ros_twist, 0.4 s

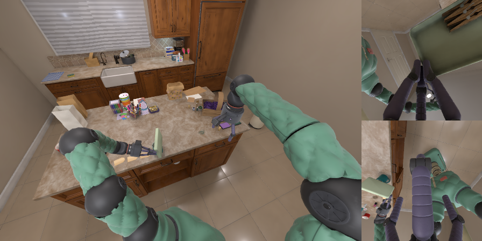R 495 3 452, 0 0 -100, 0 -100 0, 102. L 366 374 192, 45 -82 -36, 86 50 -7, 7. Camera 49 38 904, 65 30 -70, 42 -91 0

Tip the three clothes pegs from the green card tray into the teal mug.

right_twist: {linear: {x: 0.000, y: 0.000, z: 0.000}, angular: {x: 0.00, y: 0.00, z: 0.00}}
right_gripper: {position: 0.102}
left_twist: {linear: {x: -0.031, y: 0.048, z: -0.028}, angular: {x: -0.63, y: -0.38, z: 0.00}}
left_gripper: {position: 0.000}
